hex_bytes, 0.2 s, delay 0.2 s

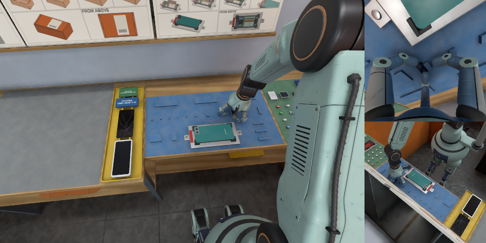R 233 663 457, -6 99 8, -58 -10 81, 32, tips 0 -24 133, 20 12 132, -21 12 133. Base. Camera 1488, 0 85 53, 100 0 0

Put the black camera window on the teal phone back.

7DC841805800800800C5F800800800800800800800800800800800800
